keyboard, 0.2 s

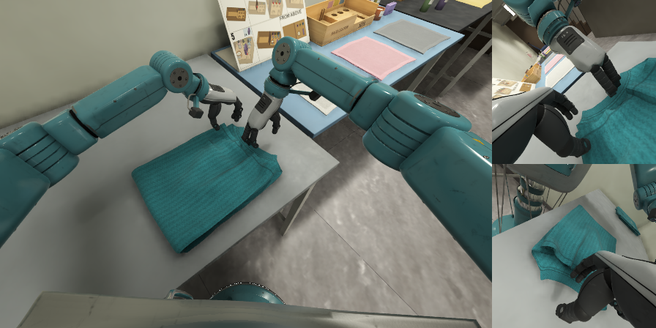R 55 451 399, 16 98 11, -82 19 -53, 55, tips 15 11 124, 21 82 125, 4 82 125. L -58 437 447, 2 100 1, -80 2 -60, 50, tips 15 -14 124, 21 -79 125, 4 -79 125. Base. Head 3 56. Camera 493, 0 83 56, 100 0 0

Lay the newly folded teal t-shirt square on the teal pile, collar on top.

R> d4 r9 s6 k1 e6 j2 x4 thumb 0 3 0 middle 0 2 1 L> d1 f1 s1
